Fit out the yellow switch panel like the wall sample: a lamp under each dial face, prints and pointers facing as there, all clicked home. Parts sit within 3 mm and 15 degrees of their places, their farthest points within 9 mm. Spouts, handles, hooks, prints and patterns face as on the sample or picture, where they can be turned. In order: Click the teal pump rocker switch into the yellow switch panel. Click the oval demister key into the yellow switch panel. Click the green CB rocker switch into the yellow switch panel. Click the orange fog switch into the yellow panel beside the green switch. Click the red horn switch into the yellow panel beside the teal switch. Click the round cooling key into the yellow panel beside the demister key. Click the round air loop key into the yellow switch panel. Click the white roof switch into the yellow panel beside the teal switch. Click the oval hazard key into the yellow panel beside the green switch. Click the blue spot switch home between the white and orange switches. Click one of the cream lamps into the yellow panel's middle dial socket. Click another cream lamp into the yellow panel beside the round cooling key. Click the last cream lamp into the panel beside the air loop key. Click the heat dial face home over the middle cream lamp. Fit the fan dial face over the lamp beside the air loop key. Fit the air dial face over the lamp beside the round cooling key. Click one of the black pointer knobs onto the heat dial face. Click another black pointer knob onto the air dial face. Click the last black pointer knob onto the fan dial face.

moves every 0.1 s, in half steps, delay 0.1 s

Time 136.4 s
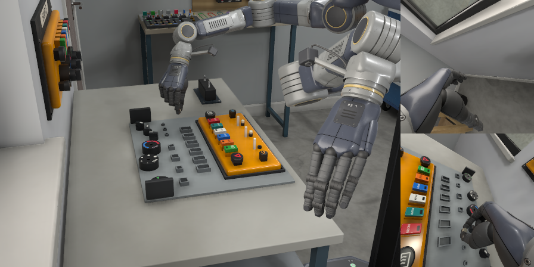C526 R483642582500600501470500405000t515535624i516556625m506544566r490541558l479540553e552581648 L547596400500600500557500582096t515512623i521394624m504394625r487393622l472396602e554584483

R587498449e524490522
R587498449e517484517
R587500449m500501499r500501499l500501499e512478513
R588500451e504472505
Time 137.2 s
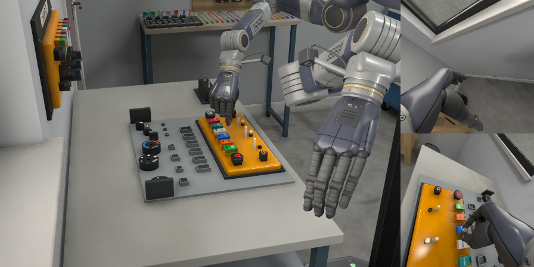C526 R521642560500600500470500405000t515535624i516556625m506545563r490542556l478542551e558571654 L547596400500600500557500582096t515512623i521394624m504394625r487393622l472396602e554584483

R583502451e473478473
R575516457e472504476
R560528466e475532476
R533532481e483538487
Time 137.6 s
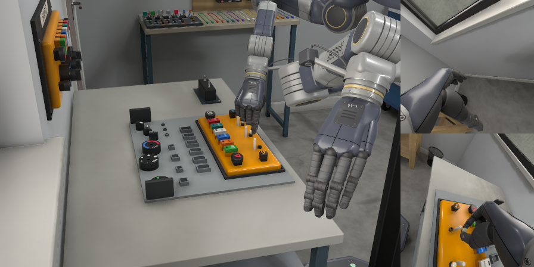C526 R538644549500600500470500405000t515535624i516556625m506545563r490542556l478542551e553567649 L547596400500600500557500582096t515512623i521394624m504394625r487393622l472396602e554584483

R512530496e495530494
R503518500
hold
hold
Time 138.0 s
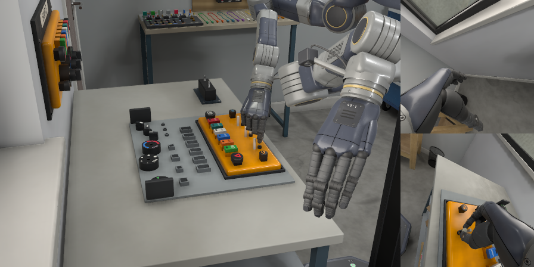C526 R541650548500600500470500405000t515535624i516556625m506545563r490542556l478542551e551573647 L547596400500600500557500582096t515512623i521394624m504394625r487393622l472396602e554584483

hold
R501506502498500501500
R501514502496500501500
R501514502
R501510502
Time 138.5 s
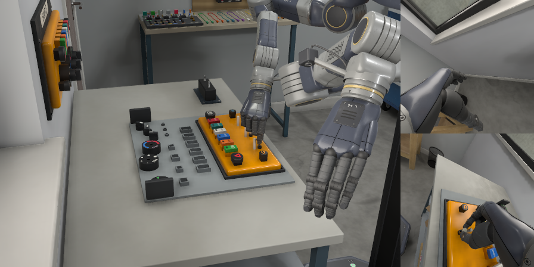C526 R541651548500600499470499405000t515535624i516556625m506545563r490542556l478542551e552575648 L547596400500600500557500582096t515512623i521394624m504394625r487393622l472396602e554584483

R500508500
R502508499
R503506500
hold
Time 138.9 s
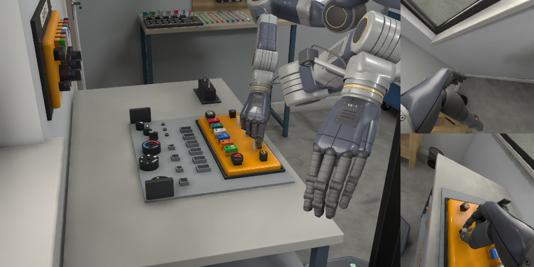C526 R540654548500600498470498405001t515535624i516556625m506545563r490542556l478542551e552577648 L547596400500600500557500582096t515512623i521394624m504394625r487393622l472396602e554584483

hold
R501500502t501509498i501492498
R501498502t500503499i500497499
Rt500499500i500501500
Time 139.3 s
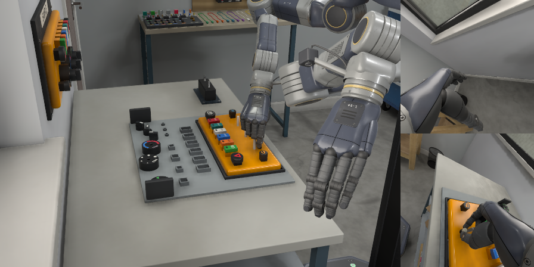C526 R540654548500600498470498405001t515535624i516556625m506545563r490542556l478542551e552577648 L547596400500600500557500582096t515512623i521394624m504394625r487393622l472396602e554584483

R503498500t500498500i500502500
R503490500t500497500i500503500
R503480500t500497500
R502480499503500500500i499503500m500500501r500500501l500500501
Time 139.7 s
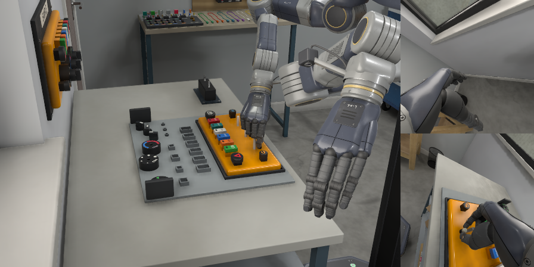C526 R540653548500600498470498405004t515533624i516558626m506545563r490542556l478542551e552577648 L547596400500600500557500582096t515512623i521394624m504394625r487393622l472396602e554584483

R500484497t500499500i499503500m500501503r500498503l500499501
Rm500499506r500498506l501498505
Rm500497506r500499504l500499503
Rm500499506r500500503l501499505
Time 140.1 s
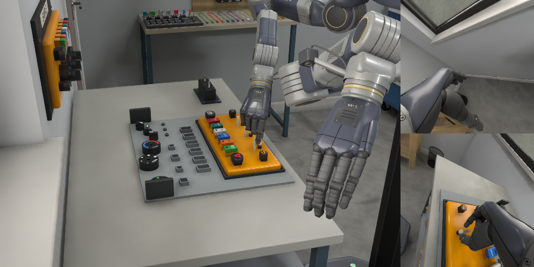C526 R540650548500600500470499405008t515531624i515562626m506545566r490540559l478541553e551574647 L547596400500600500557500582096t515512623i521394624m504394625r487393622l472396602e554584483

Rm500500505r500500502l501499504
Rt500504500i501495500r500500504l501499504
Rt500505500i501494500m500500502
Ri501494500l500500501
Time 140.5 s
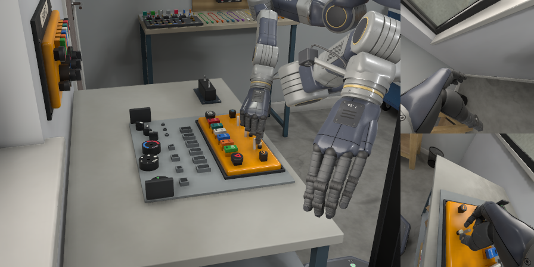C526 R540650548500600500470499405006t515531624i515561626m507544573r490540564l479539559e551574647 L547596400500600500557500582096t515512623i521394624m504394625r487393622l472396602e554584483

Rt500504500i501494500
Rt500504500i501494500
Rt500504500i500495499
Rt500504500
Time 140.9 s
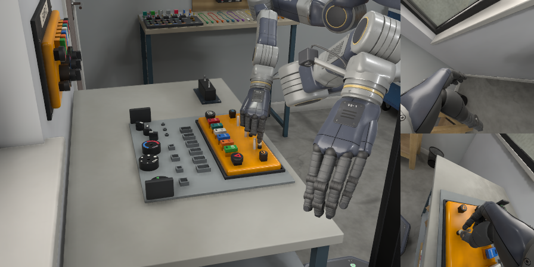C526 R540650548500600500470499405000t515537624i517554626m507544574r490540565l479539560e551574647 L547596400500600500557500582096t515512623i521394624m504394625r487393622l472396602e554584483

R501502502502500499500t500505500
R501506502t500503499i500497499
R501508502t500504498i501494498m500500498r500500498l500500498
R503510500t500504498m500500497r500500497l500500497
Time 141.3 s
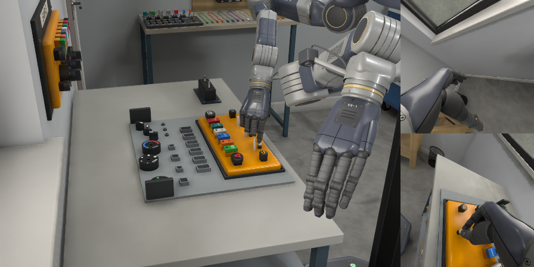C526 R540650548500600500470500405000t515540625i516552626m507544574r490540565l479539560e551574647 L547596400500600500557500582096t515512623i521394624m504394625r487393622l472396602e554584483

R501516502t501509497i502490497m500500497
R501522502t503520492i504479491m500500497r500500498l500501498
R502528503t504530485i506470483m500500497r500500497l501501498
R502534503t504531485m500500497l501501498
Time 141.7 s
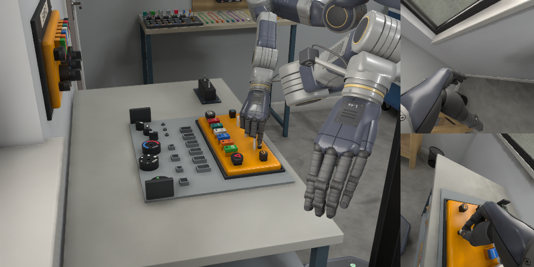C526 R540652548500600499470499405000t515540624i517549625m507544570r490540562l479539557e551576647 L547595400500600500557500582096t515512623i521394624m504394625r487393622l472396602e554584483

R501534504m500500497r500500497l500501498
Rm500500497r500500497l500500498
Rm500500497l500500498
Rm500500497r499501498l500501498
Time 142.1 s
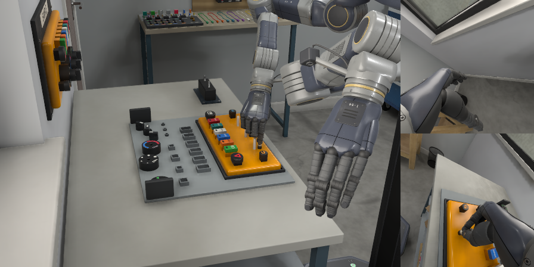C526 R540652547499600499470499405000t513541624i517548625m507544566r491540559l479541554e551576647 L547596400500600500558500582096t515512623i521394624m504394625r487393622l472396602e554584483

R500530507i506472485l500500499
R500514507t505521491i504481490m500500501r500500501l500500501e496494495
R499496506t503504498i500502500m500500506r500501504e496478498
R501486504t502491500i498513501r500499505l500499506e500482500
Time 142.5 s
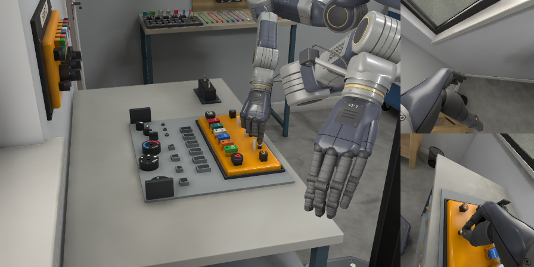C526 R540651548500600500470500405000t513541624i517549625m507544564r490541557l478541552e550575647 L547596400500600500557500582096t515512623i521394624m504394625r487393622l472396602e554584483

R502484503t501490501i498516501m500500506l500499504e501488502
R504488502i499509500m500500506r500500502e500492500
Rm500499503r500500502l500500502e499498498
Rm499500502r500500502
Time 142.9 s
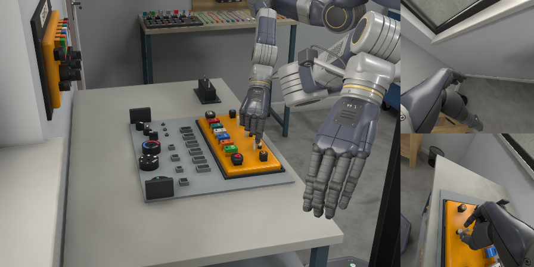C526 R540649548500600500470500405006t515532624i515563626m507543572r490540562l478540557e550572647 L547596400500600500557500582096t515512623i521394624m504394625r487393622l472396602e554584483

Rr500500502
R500498500t500496500i499504500r500500502l501500501
R496488501t500488500i499512500
R484478502t500480500i499520500l501499501
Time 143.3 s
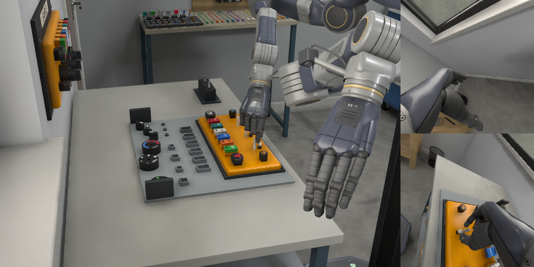C526 R540649548500600500470500405008t515530624i515563625m506543574r490540565l478540559e550572647 L547596400500600500557500582096t515512623i521394624m504394625r487393622l472396602e554584483

R456480505500502500500t500476500i500524500
R426488507500506500500t500481500i500519500
R407494508500506500500
R400498509500506500500
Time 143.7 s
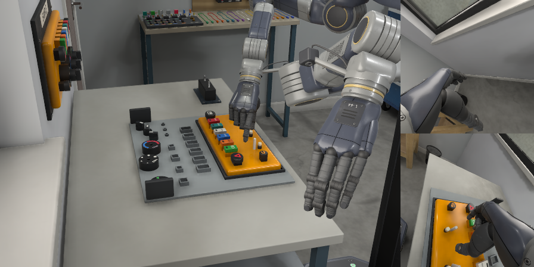C526 R530645549500600500468500405047t515505625i515590626m506544574r490540566l479539560e550567646 L547596400500600500557500582096t515512623i521394624m504394625r487393622l472396602e554584483

R397498508498508501500e484522482
R398500510500508503500e483526480
R400500509501506502500e481530477
R400498509500506500500e478534469
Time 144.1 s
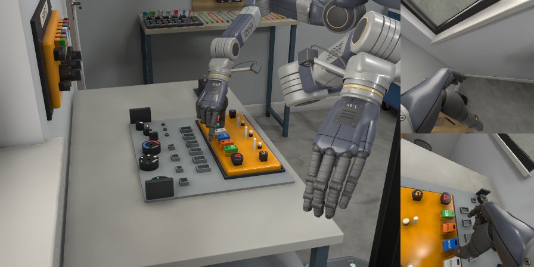C526 R507645551500600500463500407053t515501625i515593626m506544574r490540566l479539560e547571643 L547596400500600500557500582096t515512623i521394624m504394625r487393622l472396602e554584483

R398498510498508501500e477530465
R398500510500508503500e475528459
R398500510501508502500e468524446
R401502510501508502500e469524441
